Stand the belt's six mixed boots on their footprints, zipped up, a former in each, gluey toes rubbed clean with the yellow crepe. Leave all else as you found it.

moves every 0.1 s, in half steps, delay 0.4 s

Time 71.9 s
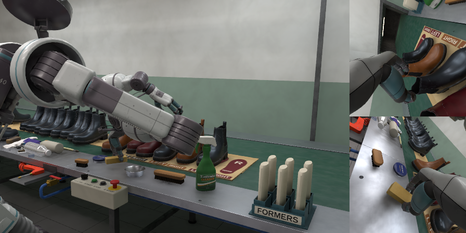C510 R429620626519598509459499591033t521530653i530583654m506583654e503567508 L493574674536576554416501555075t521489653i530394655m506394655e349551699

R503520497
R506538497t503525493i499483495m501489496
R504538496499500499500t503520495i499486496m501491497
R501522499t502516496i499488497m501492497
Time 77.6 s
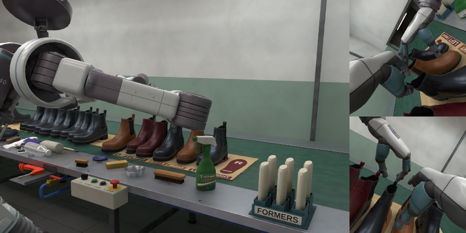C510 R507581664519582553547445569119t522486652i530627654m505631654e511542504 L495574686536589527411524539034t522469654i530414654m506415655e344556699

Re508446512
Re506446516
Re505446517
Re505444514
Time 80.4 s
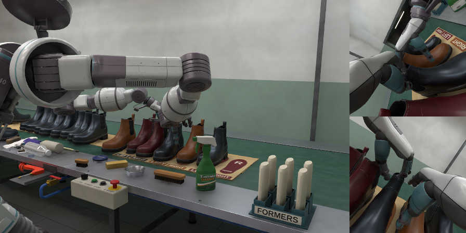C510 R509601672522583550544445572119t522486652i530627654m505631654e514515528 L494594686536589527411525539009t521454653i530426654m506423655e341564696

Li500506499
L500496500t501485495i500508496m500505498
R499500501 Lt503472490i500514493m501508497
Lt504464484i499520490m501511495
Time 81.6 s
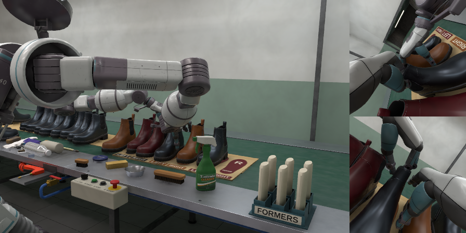C510 R510606675523583550542445572119t522486652i530627654m505631654e513518532 L494593686536589527411524538000t520450653i536433654m507426654e341565696

R510530523500504500500 Lt507468486i493520490
R515546535500506500500e490530542 L500500500
R517550539500506500500e488532546 L500504500
R515536538e488526541 L500508500t513469486
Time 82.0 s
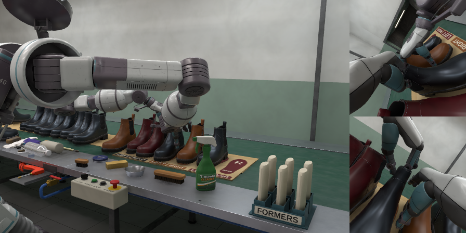C510 R510607675523583550542445572119t522486652i530627654m505631654e513519532 L494594686536589527411524538000t518450652i529432654m506425654e341565696

R509524530e490520534 L499510499
R503500524 L497508497
R499490517
R499480514501502501500 L499506496
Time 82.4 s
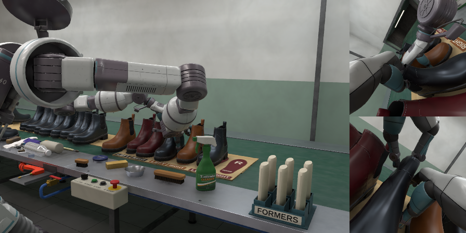C510 R513616683525584549545445571119t522486652i530627654m505631654e511525541 L494595686536589527411524538000t516449652i525432654m506426653e341565696

R499476511 Lt515469486i504522490m500509496
R499474511t503502501
R498472513501500501500t504504501
R499470514503500503500t505505502e500480506
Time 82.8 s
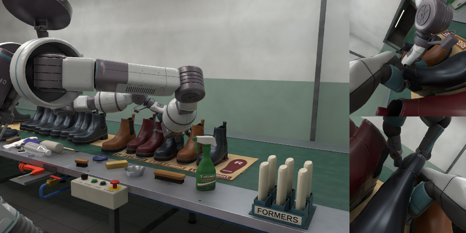C510 R514615687525583549545445570119t519484651i530627654m505631654e510525544 L494595687536589527411524538000t516450652i525432654m506427653e341565695

R502464514503502506500t506506502
R505460514503502506500
R506460513504502507500t506506502
R508458515505500509500t505506502e501482499
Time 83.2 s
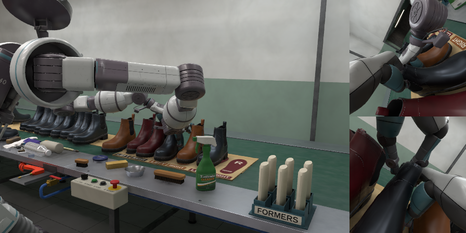C510 R514610689524583550545445570119t519483651i530627654m505631654e510523544 L494595687536589527411524537000t516450652i525432654m506427653e341565695

R511456515507500510500t505506502e501480499 Lt516469486
R511456515507502510500t505507502
R509458513507502510500
R509460513505502509500t504507502
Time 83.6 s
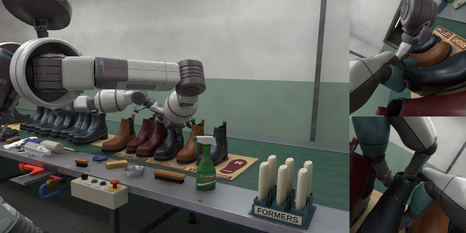C510 R515603691520583552548445569119t521484651i530627654m505631654e511519544 L494595687536589527411524537000t516450652i525432654m506427653e341565695

R511464512505502509500 Lt517468486
R508468512505502506500
R507474510504502504500t503507502e500488500
R504480507504500504500e500488500
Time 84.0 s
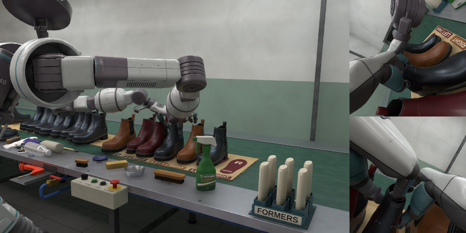C510 R517594694515582555552446567119t522486651i530627654m505631654e511516542 L494595687536589528411524537000t516450652i525432654m506427653e341565695

Rt503505501e500496500
R503494503501502501500t503505501
Lt518468485
hold
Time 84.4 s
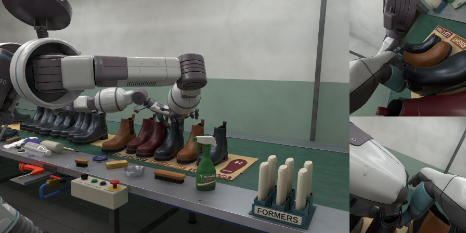C510 R518590695512581557553446565119t522486651i530627654m505631654e511513542 L494595687536589528411524537000t516450652i525432654m506427653e341565696

Rt502504501
R501494501 Lt515474489i504519492m500507497
R508494490 L500502492t506490497i502507498m500503499
R512494475 L500498492t499500500i499500500m500499500
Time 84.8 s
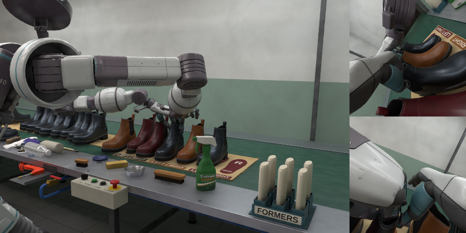C510 R518590695512581557554446565119t522487651i530627654m505631654e511514542 L494595687536589528410524537000t516450652i525432654m506427653e341565695

R504486451 L500496492t499501500i497499500
R492476426t500499500e513476428 L500494494
R502466404499500499500t498497500e513464410 L500490497t501500499i499500499m500499499
R523466392496498493500t498496499e511464396 L499484499t501501499i499498499m500497500
R551478399495496491500e506472400 L500470500t502507499i499493499m500493500
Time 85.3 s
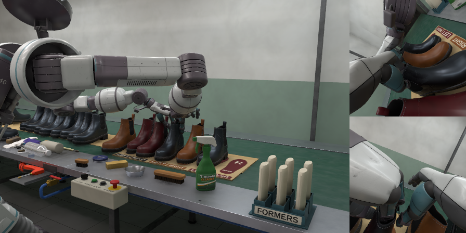C510 R519589692512581557554446565118t524490652i530627654m505631654e513513536 L494595686536589527411524538003t516451653i526431655m506426654e341565696

R568492417492496491500t499499500 L501452499t504514501i502488500m500490501
R569494437493496493500 L511424501t504515501i503485500m500488501
R556498449495496494500 L523420495i503491501e533460513
R540498464497498494500 L557434486i503497501e566466502
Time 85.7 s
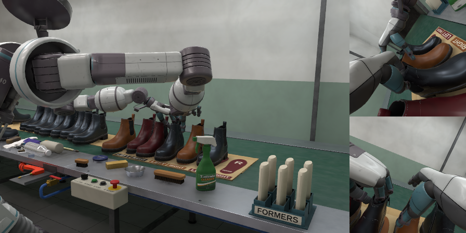C510 R521582672514581556552445566119t522487652i530627654m506631654e514507516 L494592686536589527411525538007t516453652i525428654m506424653e341564696

R527498476496498496500 L590466477t501501500m500500501e594480485
R515500489 L605490472m500502500e603490474
R507502496500500500500 L595496476m500503500e591490472
L575498481m500503500e571494474
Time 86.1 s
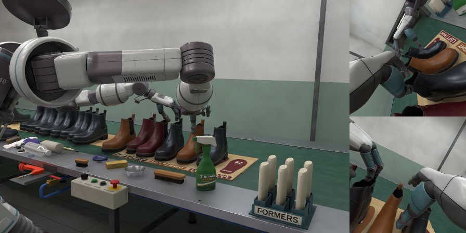C510 R534581659517583554547445569119t521486652i530628654m506631654e514506505 L498577685536589527411525538036t520468653i528414654m506411654e348556697

R499496501 L557496483m500502500e555494477
L540500488
L527498494
L514500498
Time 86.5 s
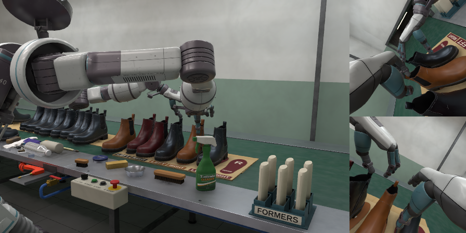C510 R537581657518583553546445570119t521486652i530628654m506631654e514506503 L517575680535590527411524538035t521469653i529415655m506413655e367554692

hold
hold
L499500501500498500500
hold
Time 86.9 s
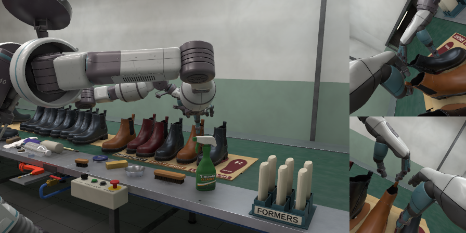C510 R537581657518583553546445570119t521486652i530628654m506631654e514506504 L525574677536589527411524538034t521469653i529415655m506414655e373553689

hold
hold
hold
L500502500
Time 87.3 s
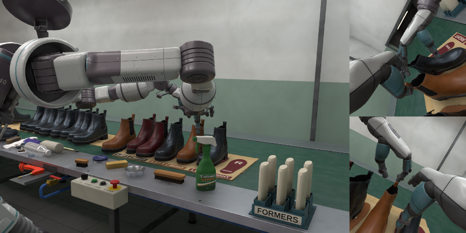C510 R537581657518583553546445570119t521486652i530628654m506631654e514506504 L525574677536589527410524537034t521469653i529415655m506414655e373553689

L499504501
hold
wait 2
R502522509499502499500e502508517 L501520499t500498501i500504500m500504500
R506542516497502497500e503520530 L500542500t500496501i500506500m500505500
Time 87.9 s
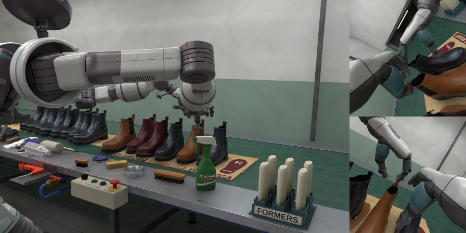C510 R537581657518583553546445570119t521486652i530628654m506631654e514506504 L525575677536589527410524537034t521469653i529415655m506414655e373553689

R509558522497504497500e503530533 L500564500i500506500m500505500
R513550523499504496500e501530531 L501560504500500497500t500494500i500506500m500506500
R506560519497504494500e501536534 L499566499t500494500i500506500m500505500
R509556519497504494500e501536534 L500550500t500494500i500506500m500506500
